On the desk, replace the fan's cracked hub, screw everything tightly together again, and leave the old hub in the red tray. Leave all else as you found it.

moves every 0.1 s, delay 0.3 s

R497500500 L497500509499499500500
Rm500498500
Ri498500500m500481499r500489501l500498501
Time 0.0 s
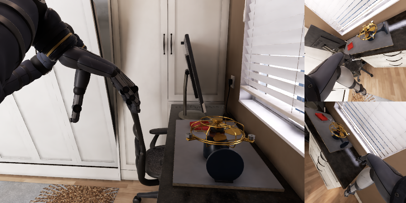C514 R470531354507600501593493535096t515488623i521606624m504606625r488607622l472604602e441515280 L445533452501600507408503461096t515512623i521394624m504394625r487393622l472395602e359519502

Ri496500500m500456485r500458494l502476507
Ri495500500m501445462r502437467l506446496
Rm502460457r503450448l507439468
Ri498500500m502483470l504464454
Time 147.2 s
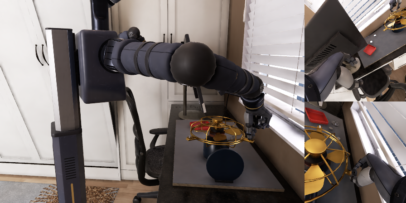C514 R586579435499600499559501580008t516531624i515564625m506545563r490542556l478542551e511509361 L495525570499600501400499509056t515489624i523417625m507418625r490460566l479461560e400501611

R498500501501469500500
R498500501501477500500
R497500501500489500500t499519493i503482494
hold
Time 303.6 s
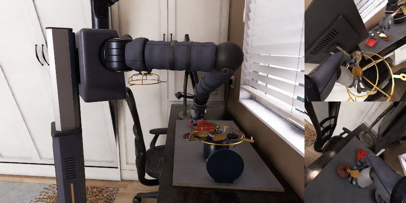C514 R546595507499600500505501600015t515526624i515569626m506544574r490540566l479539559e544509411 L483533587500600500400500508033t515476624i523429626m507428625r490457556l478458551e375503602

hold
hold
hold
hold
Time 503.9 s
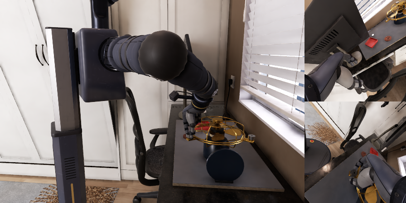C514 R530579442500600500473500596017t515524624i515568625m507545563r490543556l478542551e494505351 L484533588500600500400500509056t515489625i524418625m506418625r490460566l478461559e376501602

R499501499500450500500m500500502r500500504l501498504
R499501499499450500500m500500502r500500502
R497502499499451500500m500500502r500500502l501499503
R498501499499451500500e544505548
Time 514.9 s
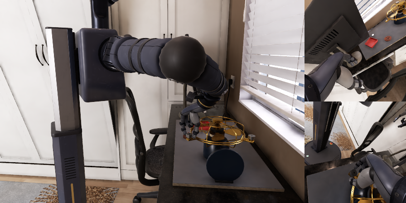C514 R530579442500600500442500582018t514524624i515570625m506543574r490541566l478539559e504507356 L484533588500600500400500509056t515489625i524418625m506418625r490460566l478461559e376501602

R498501499500501500500t500504499i500496499
Rt501509498i501491497m500500498r500501498l500500498
R499501499500502499500t502516495i503484494m500500497r500500497
R499501499500509499500t502519494i503482494m500500497r500500497l501500497
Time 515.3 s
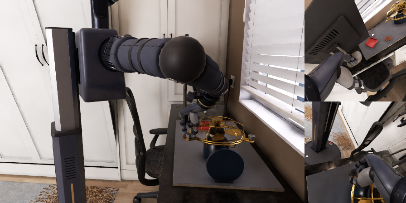C514 R530579442500600500443500582010t515528625i515565626m506543574r490540566l479539559e503507356 L484533588500600500400500509056t515489625i524418625m506418625r490460566l478461559e376501602

R498501498500517500500m500500497r500500497
R498501498500526500500i503482494m500500497r500500497l501501498
R499501498500534500500m500500497r500500497l500500498
R499501498500537500500t505518494m500500497r500500497l500500498
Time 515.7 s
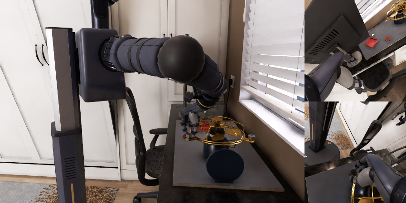C514 R530579442500600500449500586008t515530624i516563625m506543572r490540563l479540557e502506355 L484533588500600500400500509056t515489625i524418625m506418625r490460566l478461559e376501602

R499501499500536499500e499502499
R499501498500530499500t508518494m500500497r500501497l500501498
R499501498500522500500
R499501498500512500500t509518494m500500497l500501498
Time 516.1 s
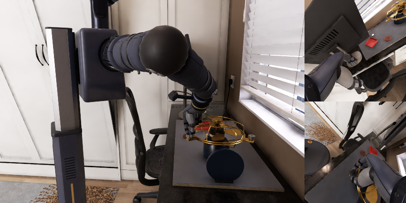C514 R530579442499600500499500600007t511531624i518563625m506543567r490540560l479540554e490501350 L484533588500600500400500509056t515489625i524418625m506418625r490460566l478461559e376502603

hold
Rt510519494m500501498r499501499l500501499
hold
Rt508514496i500487495
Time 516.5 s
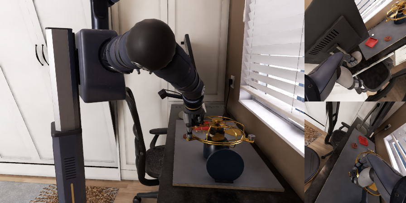C514 R530579442500600500526500597007t511531623i518562625m506543565r490541557l478541552e488500349 L484533588500600500400500509056t515489625i524418625m506418625r490460566l478461559e376502603

Rt503505499i500495499r501500500
Rt500499500i500501500m500499501r501499501l500499500
Rt500498500i500502500
Rt500497500i500503500
Rt500496500i500503500
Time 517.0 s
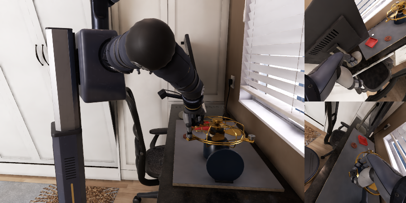C514 R530579442500600500526500597008t511530624i518563625m506544563r490542556l478542551e487499349 L484533588500600500400500509056t515489625i524418625m506418625r490460566l478461559e376502603

R498502499t502494500i499507500m500500505r500499502l500500503
Rt503495501i498506500m500500506r499501505l501499503
Rt504497501m500500506r499500505l501498504
Rm500500506r500499504l501499504
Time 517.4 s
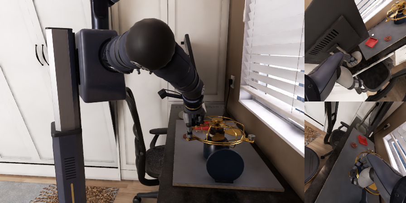C514 R530579442500600500526500597014t510526624i518567626m506543564r491540557l478541552e487499349 L484533588500600500400500509056t515489625i524418625m506418625r490460566l478461559e376502603

Ri499500500r500499503l500499504
Rl500500503
R498501498r500500502
R498497498r500501502
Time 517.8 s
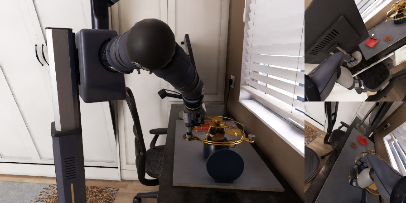C514 R530579442500600500526500597021t514522625i516572626m506543572r490540563l479539557e488500349 L484533588500600500400500509056t515489625i524418625m506418625r490460566l478461559e376502603

R498491500
R497488504500497500500
R497488510500494500500m500500501
R497490520500489500500
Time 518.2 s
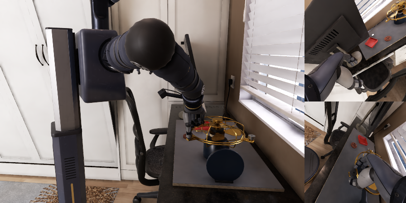C514 R530577442500600500526500597021t515522625i515572626m506543573r490540566l478539559e487499349 L484533588500600500400500509056t515489625i524418625m506418625r490460566l478461559e376502603

R497493529500485500500
R500495538500483500500e568525531
R504496545500483500500e574524542
R513497548500488499500e572520549
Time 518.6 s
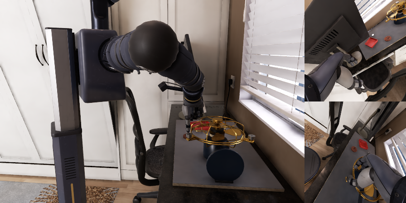C514 R529572449500600500514500599021t515522625i515572626m506543574r490540566l478539559e495503352 L484533588500600500400500509056t515489625i524418625m506418625r490460566l478461559e376502603

R521499548500493499500e565517553
R526500547e558513558
R528501546
R530503545
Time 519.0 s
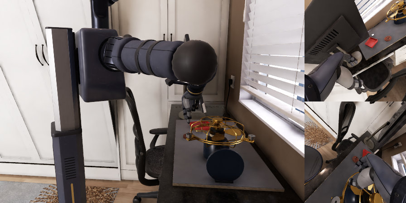C514 R534570469500600500493500600021t515522625i515572626m506543574r490540566l478539559e519510367 L484533588500600500400500509056t515489625i524418625m506418625r490460566l478461559e376501602

R531506544
R532513540
R533521536
R534528531
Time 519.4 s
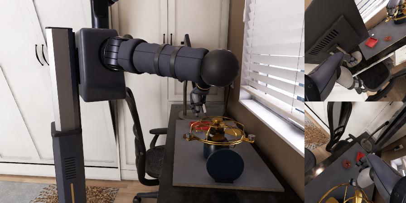C514 R547571489500600500491500600021t515522625i515572626m506543574r490540566l478539559e535514387 L484533588500600500400500509056t515489625i524418625m506418625r490460566l478461559e376501602

R534532527e515521556
R534534526500500499500
R534533525
R530530523
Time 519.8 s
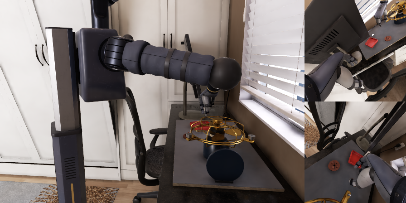C514 R560578503499600500491500600021t515522625i515572626m506543574r490540566l478539559e540518400 L484533588500600500400500509056t515489625i524418625m506418625r490460566l478461559e376501602

R523526521501499499500
R515520518
R508514514501498499500
R503508510
